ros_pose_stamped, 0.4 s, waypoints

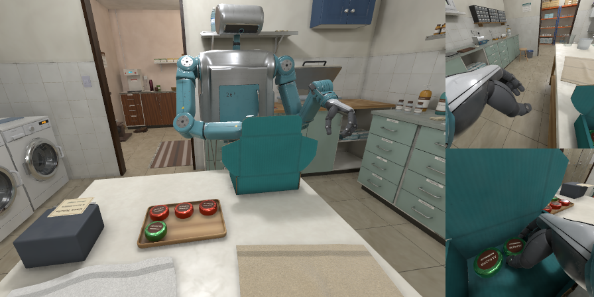R 515 5 21, 49 41 -77, 64 -77 0, 30, tips 15 15 124, 15 76 125, 6 44 63. L 479 280 175, 44 -43 -79, -77 -64 -8, 32, tips 15 -23 125, 21 -70 125, 4 -70 125. Base. Camera 1116 -210 384, -93 11 -35, 13 99 -2
right_pose: {position: {x: 0.5152, y: 0.0048, z: 0.0215}, orientation: {x: -0.884, y: -0.319, z: -0.321, w: 0.115}}
right_gripper: {position: 0.0304}
right_thumb: {thumb_x: 0.0151, thumb_y: 0.0146, thumb_z: 0.1245}
right_index: {index_x: 0.0150, index_y: 0.0757, index_z: 0.1254}
right_middle: {middle_x: 0.0062, middle_y: 0.0444, middle_z: 0.0628}
left_pose: {position: {x: 0.4791, y: 0.2796, z: 0.1745}, orientation: {x: 0.850, y: -0.413, z: 0.311, w: 0.102}}
left_gripper: {position: 0.0317}
left_thumb: {thumb_x: 0.0152, thumb_y: -0.0235, thumb_z: 0.1245}
left_index: {index_x: 0.0211, index_y: -0.0703, index_z: 0.1255}
left_middle: {middle_x: 0.0041, middle_y: -0.0700, middle_z: 0.1253}
base: {forward: 0.0000, left: 0.0000, turn_left: 0.000}

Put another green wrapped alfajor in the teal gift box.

right_pose: {position: {x: 0.5145, y: 0.0046, z: 0.0226}, orientation: {x: -0.884, y: -0.319, z: -0.322, w: 0.115}}
right_gripper: {position: 0.0353}
right_thumb: {thumb_x: 0.0149, thumb_y: 0.0111, thumb_z: 0.1246}
right_index: {index_x: 0.0148, index_y: 0.0793, index_z: 0.1257}
left_pose: {position: {x: 0.4790, y: 0.2795, z: 0.1736}, orientation: {x: 0.850, y: -0.412, z: 0.311, w: 0.104}}
left_gripper: {position: 0.0315}
left_index: {index_x: 0.0211, index_y: -0.0705, index_z: 0.1257}
left_middle: {middle_x: 0.0041, middle_y: -0.0700, middle_z: 0.1254}
base: {forward: -0.0001, left: -0.0006, turn_left: 0.000}
